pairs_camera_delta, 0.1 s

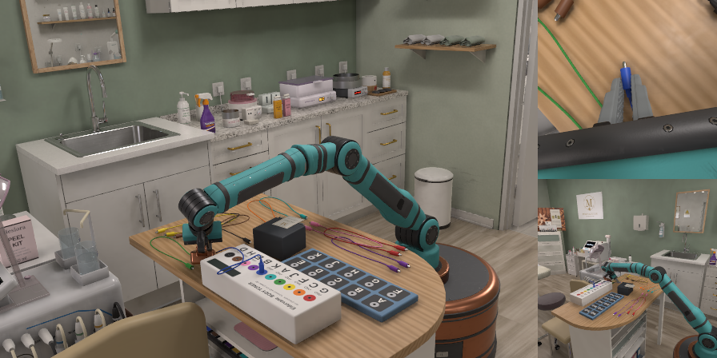R -192 216 1666, 1 62 79, 100 -8 6, 11. Base. Camera 740, -6 -95 -32

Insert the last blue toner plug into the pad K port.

position x=+0 y=-7 z=-3 rotation rx=-0.1 ry=+0.0 rz=+0.1 grip=-11 | base forward=+0 left=+0 turn_left=+0.0
